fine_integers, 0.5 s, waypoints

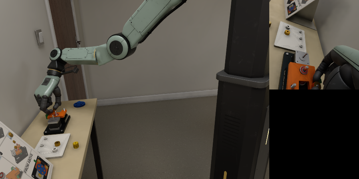R 589 356 893, 0 0 -100, -37 93 0, 4, tips 18 39 128, 24 72 131, 8 53 80, -13 49 72. Base. Camera -307 644 1313, 69 -62 -36, -68 -73 -6
58909,35632,89310,5902,-30846,11,395,1814,3924,12827,2395,7164,13099,842,5295,8043,-1337,4861,7175,0,0,0

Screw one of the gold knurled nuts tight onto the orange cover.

59526,35776,89231,3143,-31273,11,0,2613,6157,11673,2905,5024,11727,842,5398,7603,-1339,5038,6776,33,0,-9
